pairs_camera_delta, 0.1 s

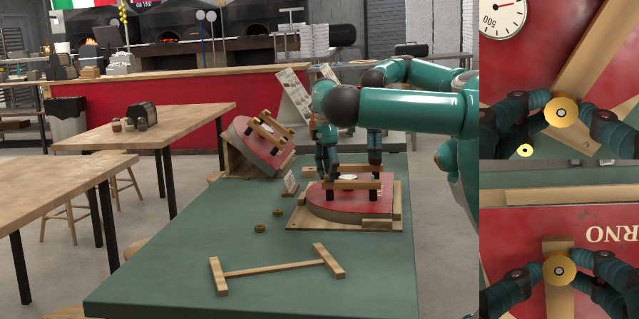R 411 -4 1712, 8 97 23, -25 24 -94, 22, tips 0 -22 146, 12 18 147, -12 17 147. L 247 41 1574, 8 97 23, 23 20 -95, 22, tips 0 24 145, 12 -15 147, -12 -15 147. Base. Camera 522, -8 -97 -22

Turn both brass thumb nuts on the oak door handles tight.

R: position x=+0 y=-2 z=+0 rotation rx=-0.1 ry=-1.0 rz=-0.2 grip=+5 thumb thumb_x=+0 thumb_y=-3 thumb_z=+0 index index_x=+0 index_y=+3 index_z=+0 middle middle_x=+0 middle_y=+3 middle_z=+0 | L: position x=+0 y=-3 z=-1 rotation rx=-0.1 ry=-1.0 rz=-0.2 grip=+5 thumb thumb_x=+0 thumb_y=+3 thumb_z=+0 index index_x=+0 index_y=-3 index_z=+0 middle middle_x=+0 middle_y=-3 middle_z=+0 | base forward=+0 left=+0 turn_left=+0.0
